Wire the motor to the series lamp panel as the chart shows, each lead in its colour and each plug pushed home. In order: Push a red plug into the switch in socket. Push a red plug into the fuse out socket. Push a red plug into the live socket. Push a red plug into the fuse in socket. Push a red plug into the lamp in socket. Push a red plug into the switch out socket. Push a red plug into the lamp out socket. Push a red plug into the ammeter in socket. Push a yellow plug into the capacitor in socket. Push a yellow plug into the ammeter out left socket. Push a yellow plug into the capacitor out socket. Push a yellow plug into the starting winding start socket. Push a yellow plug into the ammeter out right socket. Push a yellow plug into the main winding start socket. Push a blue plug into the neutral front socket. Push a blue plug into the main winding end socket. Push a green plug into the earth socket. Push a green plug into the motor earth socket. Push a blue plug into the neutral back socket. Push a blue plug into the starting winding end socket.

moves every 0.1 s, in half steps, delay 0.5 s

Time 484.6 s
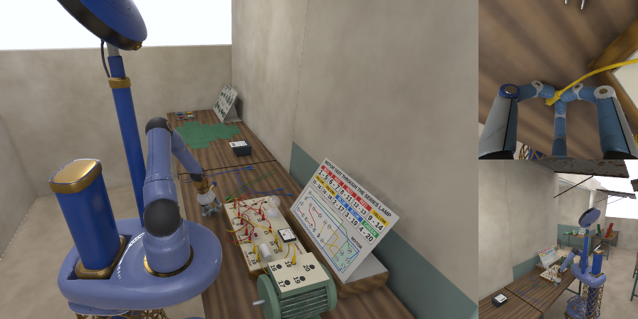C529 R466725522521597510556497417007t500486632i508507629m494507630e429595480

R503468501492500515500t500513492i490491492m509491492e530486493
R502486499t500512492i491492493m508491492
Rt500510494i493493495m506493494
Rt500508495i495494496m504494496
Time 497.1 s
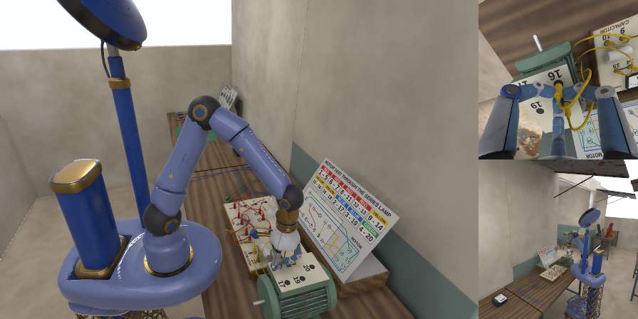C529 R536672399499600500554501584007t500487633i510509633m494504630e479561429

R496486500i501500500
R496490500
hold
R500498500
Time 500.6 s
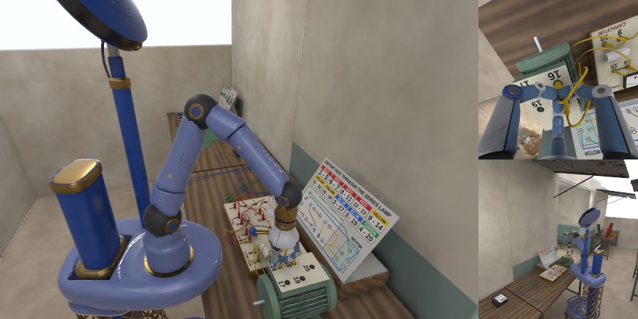C529 R535670399499600500554500584008t500486632i510506631m491505631e476560428

R499456503e474488494
R499442507
R500436518
R502442538500502500500
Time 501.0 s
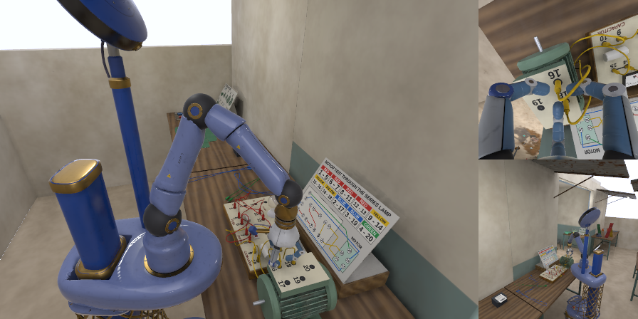C529 R535668399500600500554500584029t500477633i519511632m481511632e475559428

R502454560
R499478582500502500500
R494500599e484502525
R491520607501504502500
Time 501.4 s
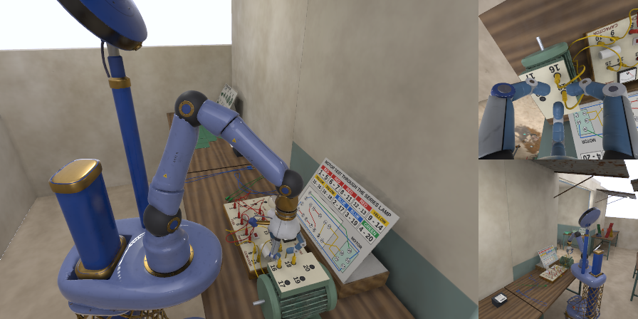C529 R535660400500600500554500584029t500478633i519511632m481511632e470557426

R488532613
R485538612500504500500
R487540611502504499500
R488540613e500524564
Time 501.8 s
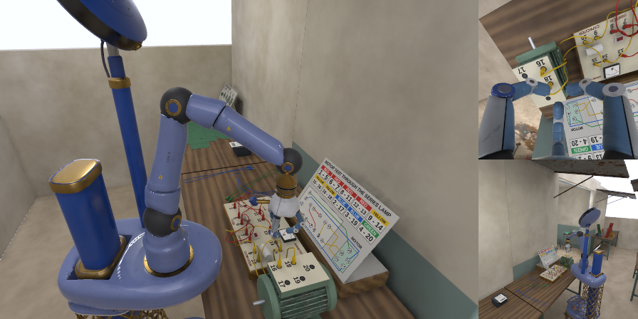C529 R535651415500600500555500584029t500478633i519511632m481511632e461555425

R491540616502502499500
R491540616502504499500
R492540613
R491538611503502501500e502540563
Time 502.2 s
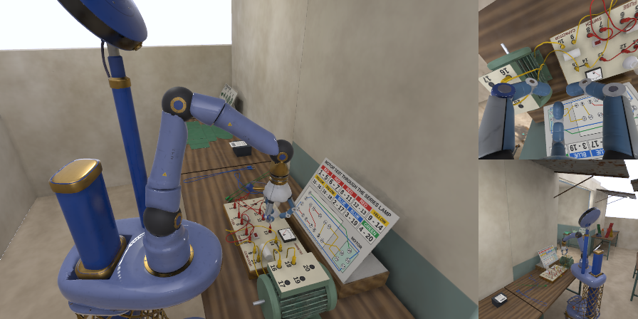C529 R532657438500600499557501582029t500478633i519511632m481511632e461558436

R492538613503504501500e501546565
R493540615502504499500e501548561
R492540613e502550558
R492540613504502498500e502554555
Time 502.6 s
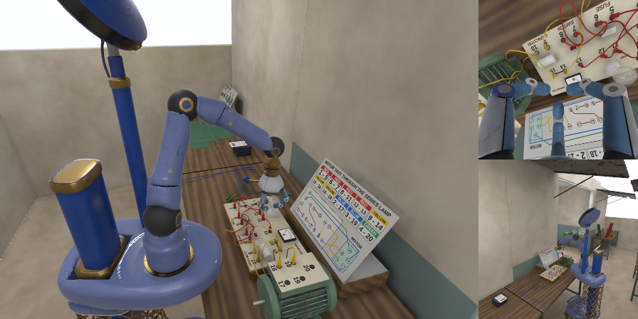C529 R530665460500600499559501581029t500478633i519511632m481511632e461563447

R492540613504504498500e506556554
R493542610503504501500e509562552
R493544610503504501500e512568548
R493550610e514574543
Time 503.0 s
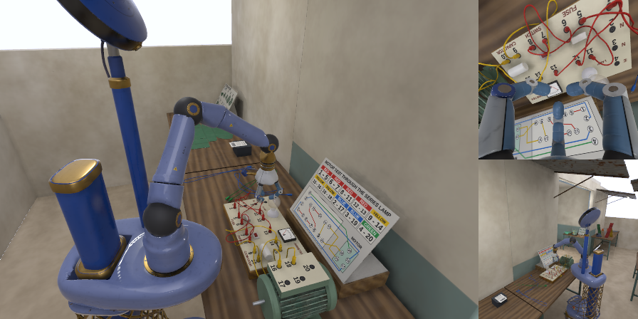C529 R528674487499600498561502579029t500478633i519511632m481511632e461576465

R495554605504502498500e520580542
R496558590504502498500
R496560577
R498558556503502501500
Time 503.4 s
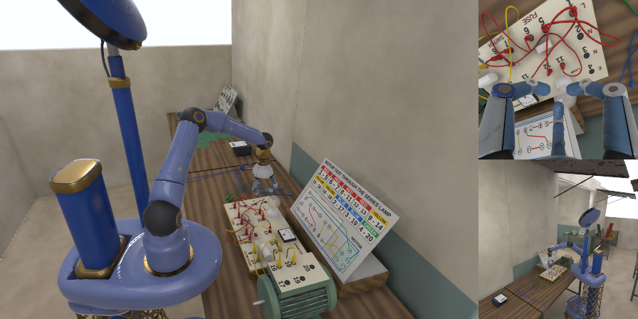C529 R526681508499600498563502578029t500478633i519511632m481511632e462585474

R502550533
R503536514
R502522504
hold
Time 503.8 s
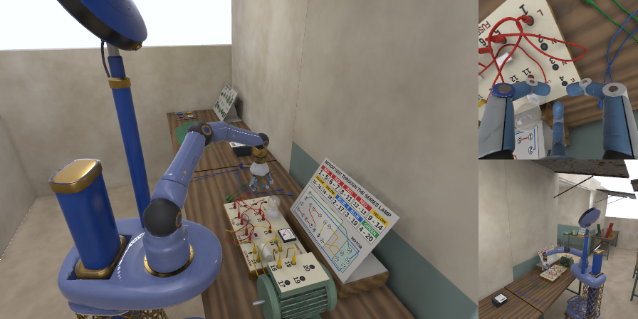C529 R525692530500600498564501576029t500478633i519511632m481511632e466603483

R502504499
hold
hold
hold
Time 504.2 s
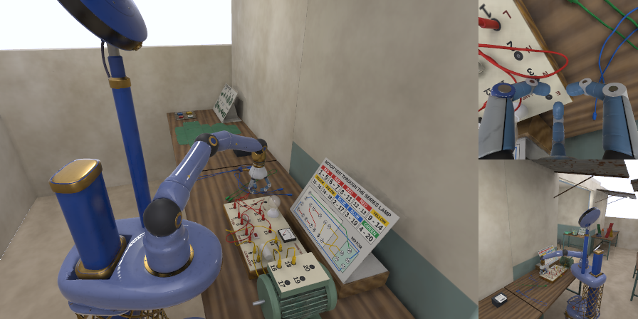C529 R524703539499600499565501576029t500478633i519511632m481511632e470614486

R500504500t500506500i496497500m504497500
R500510500t500511500i491495500m509494500
R502518499502500499500t500503500i497498500m503498500
R502524499t500503498i495497497m505497497
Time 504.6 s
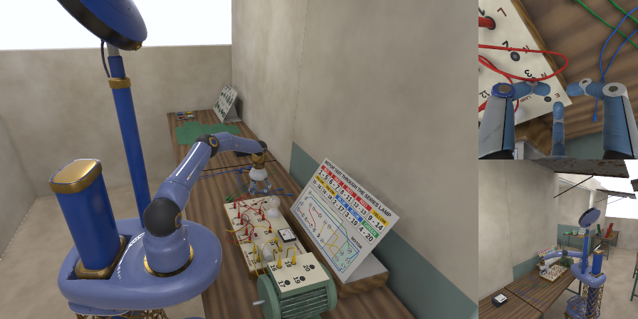C529 R524704539499600499565501576029t500478633i519511632m481511632e470614486

R500526500t500501500i498499500m502499500
R500526500t500503500i497498501m503498501
R493522504502496499500t500503501i497499502m503499502
R480518506502492499500t500503498i496498497m504498497
R463510506499484498500t500508495i489494492m511494492
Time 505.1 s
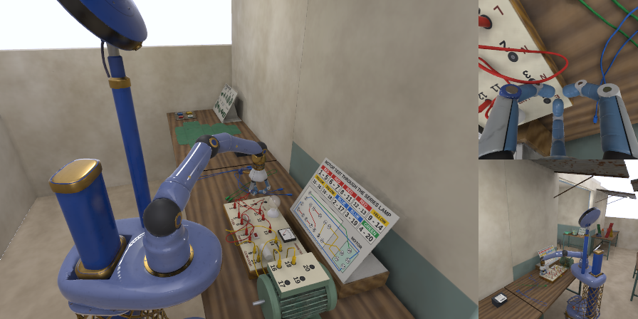C529 R524707539500600500565500576015t500485633i514508632m486508632e470616486

R450504508499478498500t500501500i498499499m502499499e462490509
R443502512500476500500t500502499i496498498m504498498e459488508
R443502512500474500500t500498502i502502503m498501503e462486505
R443502508500468500500m498501502e465482503
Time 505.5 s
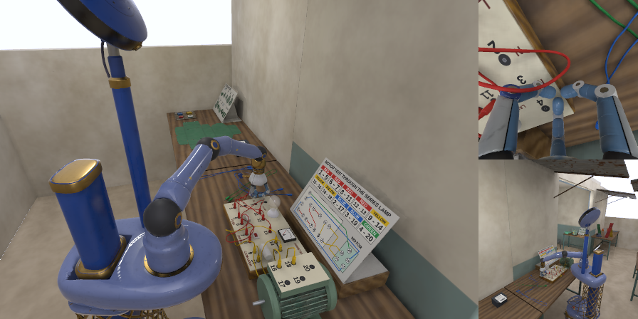C529 R523712539500600501564500577008t500488632i510506633m489506633e470618487

R442502502498464501500e466480500
R443500499498462501500e468478499
R442504497500458500500e467476497
R443502494501456502500e469476496
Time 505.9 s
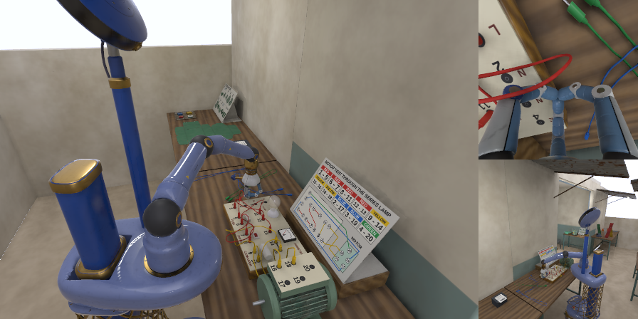C529 R513714541501600501551499586001t500491631i507504630m493504630e461615488

R442502493498456501500e469476494
R443502487500458500500e473472492
R447502481500458500500e474470489
R449500477498458501500e476470488
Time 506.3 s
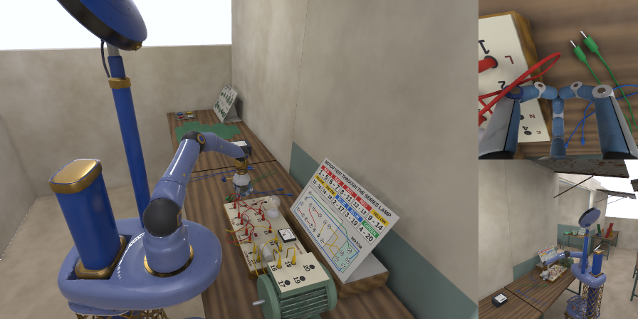C529 R501714542500600500526500597005t500490632i509505633m491505632e454610488

R448500475498458501500e477470487
R450502470498458501500
R457502466500460500500
R465502460500464500500
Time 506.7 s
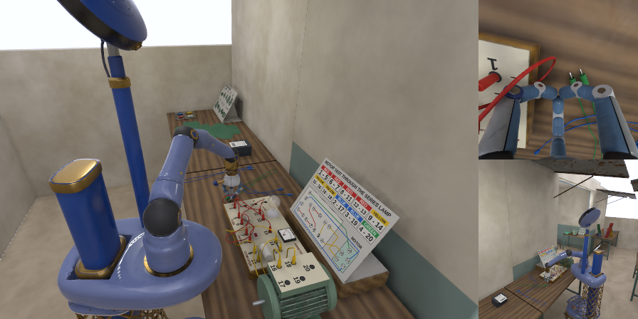C529 R488715540500600501493499600005t500490632i509505633m491505632e448604486

R474504451498466501500
R478506446498468501500
R482506444498468501500
R484504445498470501500
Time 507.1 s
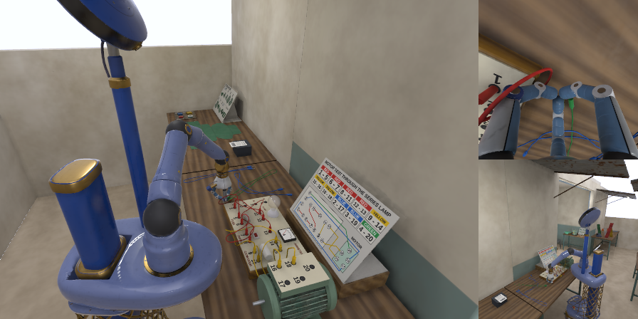C529 R478715534500600501462499593005t500490632i509505633m491505632e444597483

R491504446500472500500e509476484
R502504444500474500500e515478485
R508502443498478501500
R512494450498482501500
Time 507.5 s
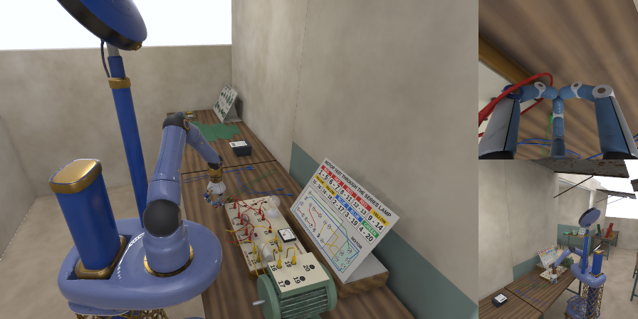C529 R472717523500600501440499580005t500490632i509505633m491505632e445590479

R511486460498484501500
R508468480500490500500
R505452497
R504446507
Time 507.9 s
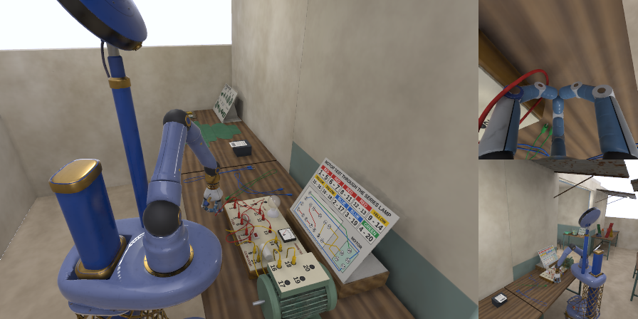C529 R471718511500600501425499566005t500490632i509505633m491505632e448585475

R502444508t500499501
R502442508
R503442510e480476475
R503442510
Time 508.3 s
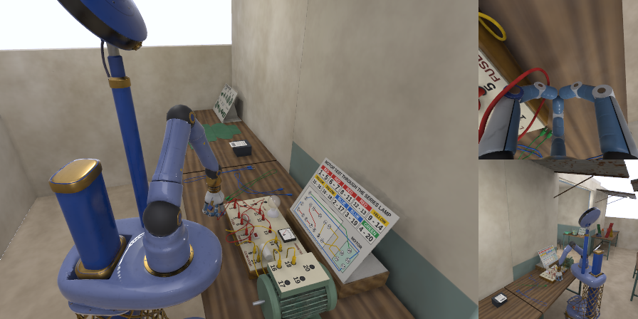C529 R473713505500600501419499558005t500490632i509505633m491505632e450579470

R502444508
R503456505
R503468505
R500482504
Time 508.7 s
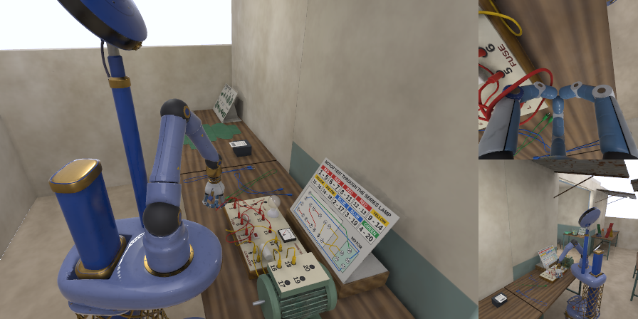C529 R473700507500600501419499559005t500489633i509505633m491505632e447573464

hold
hold
hold
hold
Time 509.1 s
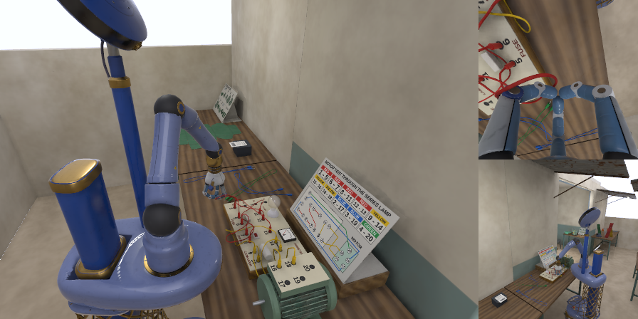C529 R474691508500600501419499559005t500489633i509505633m491505632e445569460

hold
hold
hold
hold
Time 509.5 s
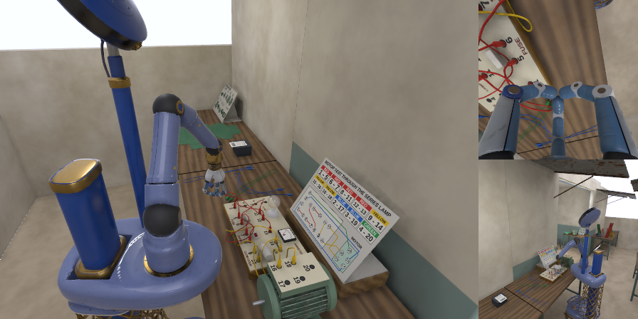C529 R474688509500600501419499559005t500489633i509505633m491505632e445568459

hold
hold
hold
hold
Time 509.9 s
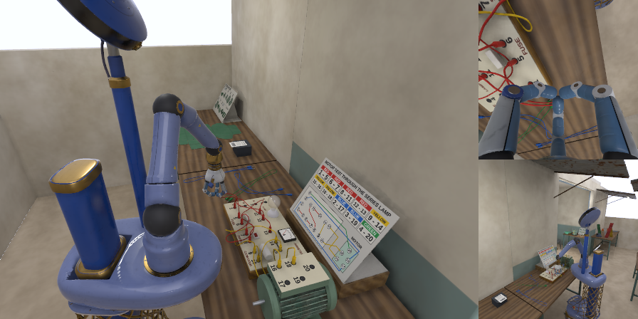C529 R474688509500600501419499559005t500489633i509505633m491505632e445568459

hold
hold
B500503500
B499509500
